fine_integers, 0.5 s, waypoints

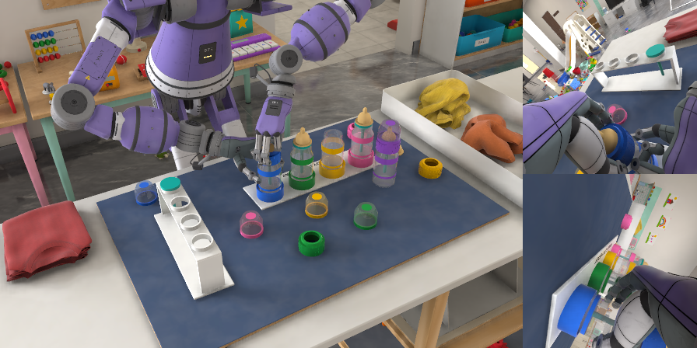R 454 -30 74, 95 17 -28, -18 98 0, 50, tips 16 14 125, 25 79 125, 7 79 125, -10 43 56. L 462 -30 139, -1 1 -100, -69 73 2, 49, tips 16 -13 125, 25 -78 125, 6 -77 125, -10 -40 61. Base. Camera 1401 -518 841, -73 36 -58, 47 88 -4
45357,-3016,7414,-1640,18474,1258,5007,1602,1415,12455,2455,7914,12546,662,7930,12531,-991,4287,5583,46225,-2980,13939,11607,-29188,-253,4891,1596,-1339,12479,2470,-7757,12536,611,-7703,12529,-996,-4031,6070,0,0,0

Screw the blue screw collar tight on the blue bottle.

45441,-3038,7370,-1628,18475,1284,3492,2066,5504,11155,2156,5723,12049,563,5835,11931,-988,4252,5651,46281,-2960,13999,4392,-31136,-166,3395,1782,-5442,11151,2165,-5354,11937,512,-5404,11738,-996,-4132,5704,1,5,1
